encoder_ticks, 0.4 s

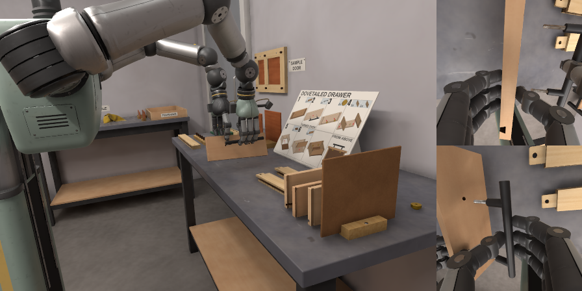R joints 112 -6 -121 71 -54 34 -98, 582 101 929, -1 17 -99, 2 -99 -17, 6, tips 0 -13 144, 23 11 146, 0 11 146, -23 11 146. L joints 118 43 -125 103 -57 25 -118, 543 198 924, -1 -28 -96, 1 -96 28, 12, tips 0 15 143, 23 -15 146, 0 -15 146, -23 -15 146. Torso joints 679. Base. Camera 200 -820 1141, 28 93 -22, 95 -31 -7
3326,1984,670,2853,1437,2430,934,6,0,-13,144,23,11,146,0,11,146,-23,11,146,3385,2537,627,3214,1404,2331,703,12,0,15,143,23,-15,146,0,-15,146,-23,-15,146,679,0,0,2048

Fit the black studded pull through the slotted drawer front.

3320,1972,666,2831,1438,2444,930,0,0,5,135,23,0,141,0,0,142,-23,-1,141,3386,2539,627,3216,1405,2329,703,0,0,-6,133,23,-3,141,0,-3,141,-23,-3,141,679,0,0,2048
